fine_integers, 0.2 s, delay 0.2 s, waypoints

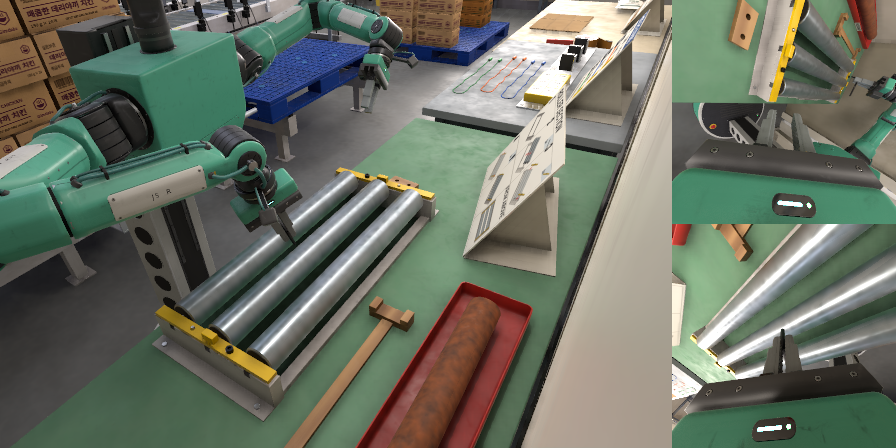R 470 -219 1009, 11 32 -94, -58 -75 -32, 5. L 437 298 1053, -1 -71 -71, -1 -71 71, 24. Base. Camera 856 -779 1517, -36 72 -59, 91 41 -6
46963,-21880,100866,-26561,8852,-66,531,43732,29778,105295,23568,-136,-71,2369,0,0,0

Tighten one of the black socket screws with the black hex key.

46182,-33985,100878,-27140,12939,-24,50,43751,29749,105252,23598,-154,-106,2369,2,-1,-4
